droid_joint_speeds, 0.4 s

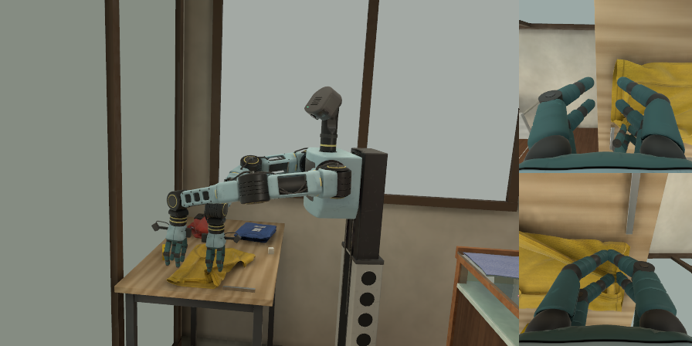R joints 87 -9 -114 61 99 -68 -12, 464 89 867, -1 0 -100, 15 99 0, 0, tips 19 -2 131, 19 7 133, -19 20 132, -19 6 127. L joints 88 19 -106 58 -85 71 -60, 605 136 907, 7 -1 -100, -15 -99 0, 30, tips 19 23 131, 19 -23 131, -19 -24 131, -19 23 131. Torso joints 737. Base. Camera 392 1498 1450, -5 -99 -16, -100 5 4

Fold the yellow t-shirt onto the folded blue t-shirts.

[-0.21, -0.14, -0.01, -0.44, -0.02, 0.02, -0.26, 1.00, 0.000, 0.000, 0.000, 0.000, 0.000, 0.000, 0.000, 0.000, 0.000, 0.000, 0.000, 0.000, 0.00, 0.00, 0.00, 0.00, 0.00, 0.00, 0.00, 0.73, 0.000, 0.000, 0.000, 0.000, 0.000, 0.000, 0.000, 0.000, 0.000, 0.000, 0.000, 0.000, 0.000, 0.000, 0.000, 0.000]
